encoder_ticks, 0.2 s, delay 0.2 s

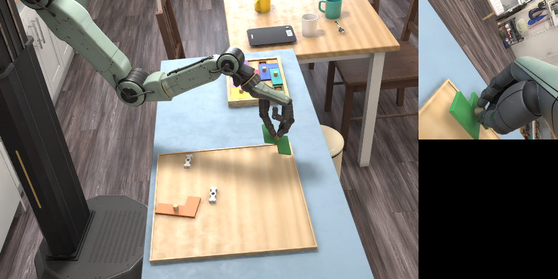R joints 8 29 86 -9 -72 -25, 762 -134 909, 6 -40 -91, 99 14 1, 1, tips 19 43 149, 31 65 150, 8 62 150, -13 51 68. Torso joints 640. Base. Camera 747 -1364 1848, -13 78 -61, 99 9 -9
2138,2374,3031,1947,1224,1768,1,19,43,149,31,65,150,8,62,150,-13,51,68,640,0,0,2048

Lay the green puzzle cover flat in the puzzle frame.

2013,2367,3044,1851,1185,1894,0,21,51,147,29,59,148,8,58,148,-13,51,67,640,0,0,2048
